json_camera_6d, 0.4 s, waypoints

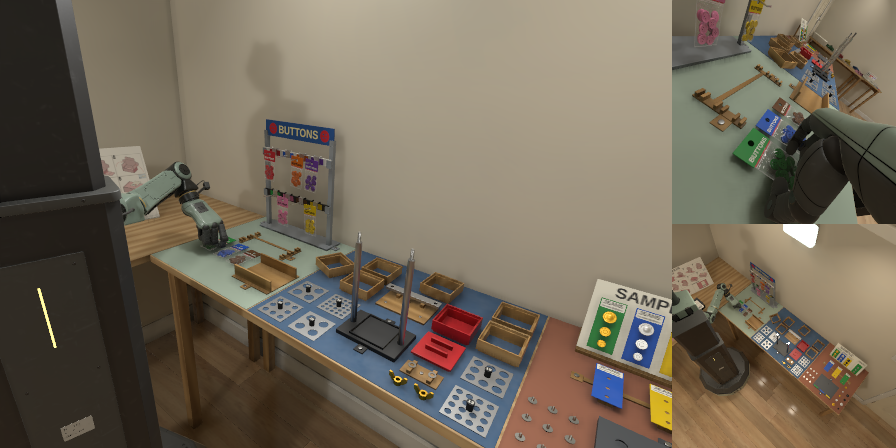R -415 75 1258, -2 92 39, 80 25 -55, 24, tips 22 26 129, 22 86 130, 8 53 80, -13 50 72. Base. Camera 552, 4 -93 -36
{"arm": {"position": [-0.415, 0.075, 1.258], "rotation": [0.603, -0.303, 0.738, 0.798, 0.248, -0.550], "gripper": 0.024, "thumb": [0.022, 0.026, 0.129], "index": [0.022, 0.086, 0.130], "middle": [0.008, 0.053, 0.080], "ring": [-0.013, 0.050, 0.072]}, "base": [0.000, 0.000, 0.000]}

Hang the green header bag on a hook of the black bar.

{"arm": {"position": [-0.409, 0.056, 1.253], "rotation": [0.594, -0.486, 0.641, 0.798, 0.252, -0.548], "gripper": 0.009, "thumb": [0.023, 0.032, 0.128], "index": [0.023, 0.079, 0.129], "middle": [0.008, 0.054, 0.076], "ring": [-0.014, 0.051, 0.068]}, "base": [0.000, 0.000, 0.000]}
